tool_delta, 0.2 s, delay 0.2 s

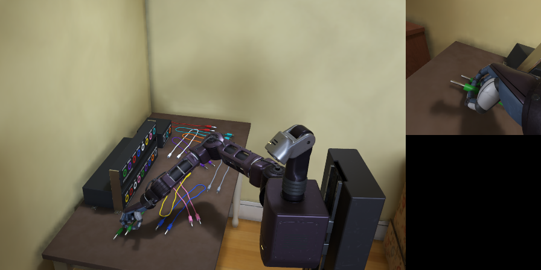R -265 1021 1110, -14 90 -42, -95 0 32, 4, tips 15 26 90, 17 47 92, 5 38 53, -9 36 47, -18 35 42. Base. Camera 1054, 1 48 88, 100 -1 0

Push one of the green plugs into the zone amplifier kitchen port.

R493486462495500509496t502513494i501488492m500500501r500500500l500500500 B500500500
